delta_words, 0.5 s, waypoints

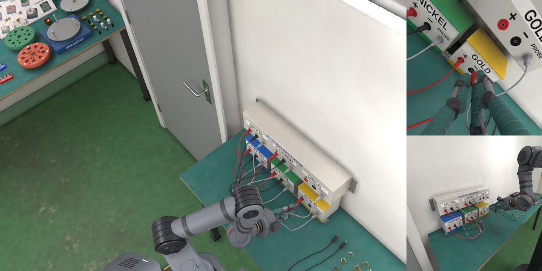R 131 1627 792, 69 48 54, 38 -88 29, 14. Base. Camera 2564, -11 80 59, 99 14 0

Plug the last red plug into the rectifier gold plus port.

R right 5 up 49 away 20 tipright 1 close 14
